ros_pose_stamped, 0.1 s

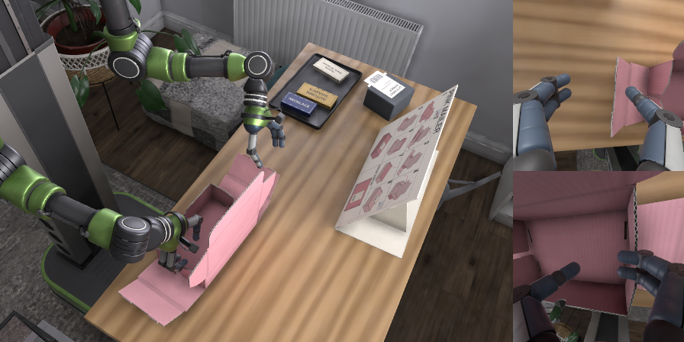R 470 -70 866, 19 21 -96, -3 -97 -22, 47, tips 0 -33 129, 12 32 131, -12 32 131. L 499 272 915, 43 -10 -90, -7 -99 8, 79, tips 0 49 145, 12 -48 146, -12 -47 146. Base. Camera 850 -451 1900, -28 53 -80, 86 51 3
right_pose: {position: {x: 0.4699, y: -0.0704, z: 0.8656}, orientation: {x: -0.989, y: 0.025, z: -0.093, w: 0.111}}
right_gripper: {position: 0.0475}
right_thumb: {thumb_x: 0.0000, thumb_y: -0.0326, thumb_z: 0.1295}
right_index: {index_x: 0.0115, index_y: 0.0319, index_z: 0.1308}
right_middle: {middle_x: -0.0115, middle_y: 0.0321, middle_z: 0.1305}
left_pose: {position: {x: 0.4992, y: 0.2716, z: 0.9146}, orientation: {x: 0.974, y: -0.024, z: 0.222, w: 0.044}}
left_gripper: {position: 0.0791}
left_thumb: {thumb_x: 0.0000, thumb_y: 0.0487, thumb_z: 0.1454}
left_index: {index_x: 0.0115, index_y: -0.0476, index_z: 0.1464}
left_middle: {middle_x: -0.0115, middle_y: -0.0475, middle_z: 0.1464}
base: {forward: 0.0000, left: 0.0000, turn_left: 0.000}

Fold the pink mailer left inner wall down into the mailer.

right_pose: {position: {x: 0.4686, y: -0.0702, z: 0.8619}, orientation: {x: -0.989, y: 0.026, z: -0.091, w: 0.117}}
right_gripper: {position: 0.0491}
right_thumb: {thumb_x: 0.0000, thumb_y: -0.0328, thumb_z: 0.1295}
right_index: {index_x: 0.0115, index_y: 0.0325, index_z: 0.1321}
right_middle: {middle_x: -0.0115, middle_y: 0.0340, middle_z: 0.1311}
left_pose: {position: {x: 0.4944, y: 0.3167, z: 0.9156}, orientation: {x: 0.976, y: -0.034, z: 0.209, w: 0.057}}
left_gripper: {position: 0.0790}
left_thumb: {thumb_x: 0.0000, thumb_y: 0.0482, thumb_z: 0.1449}
left_index: {index_x: 0.0115, index_y: -0.0480, index_z: 0.1463}
left_middle: {middle_x: -0.0115, middle_y: -0.0474, middle_z: 0.1465}
